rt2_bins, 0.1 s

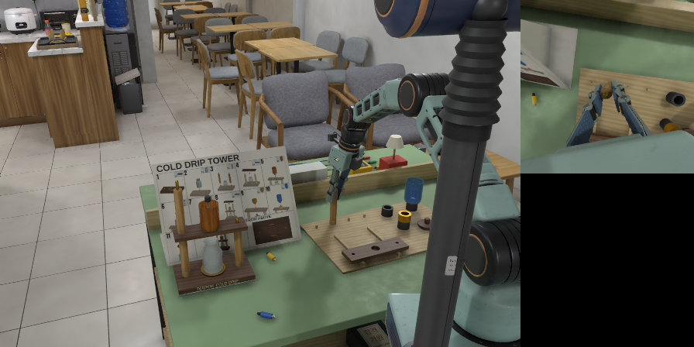R 680 218 119, 17 18 -97, 73 -69 0, 21. Base. Camera -659 359 805, 91 6 -41, 6 -100 -2

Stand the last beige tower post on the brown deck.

0 127 129 139 128 128 128 235 128 128 128
